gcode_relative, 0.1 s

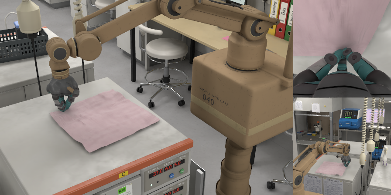R 772 -159 1183, 0 0 -100, 90 -43 0, 0, tips 0 -5 117, 9 5 119, -9 5 120. Camera 1254 1091 1957, -48 -72 -49, -83 56 0

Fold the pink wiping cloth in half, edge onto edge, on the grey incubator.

G91 G1 X0.1 Y0.8 Z3.5 A0.0 B0.0 C0.0 S17.4
